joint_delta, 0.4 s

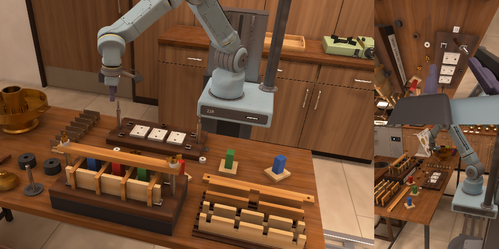R joints 26 37 -18 91 -4 60 8, 498 -350 200, 2 -5 -100, -95 -32 0, 57. Torso joints 589. Base. Camera 1417 124 704, -84 -19 -51, -24 97 5

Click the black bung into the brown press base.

R564588627432484365248486 B500500500
